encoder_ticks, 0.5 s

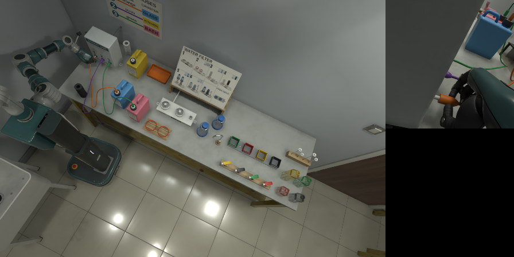R joints 75 22 110 80 53 67 -67, 149 -643 847, -19 -23 -96, -95 30 12, 3, tips 18 34 106, 18 60 108, 7 45 62, -10 44 55, -22 42 50. Torso joints 695. Base. Camera -756 173 2400, 0 -35 -94, -93 -33 12
2903,2303,3296,2960,2654,2812,1280,3,18,34,106,18,60,108,7,45,62,-10,44,55,-22,42,50,695,0,0,2048

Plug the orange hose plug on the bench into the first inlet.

2901,2324,3296,2933,2651,2821,1279,0,20,46,101,21,49,102,7,45,62,-10,43,56,-22,42,51,695,0,0,2048
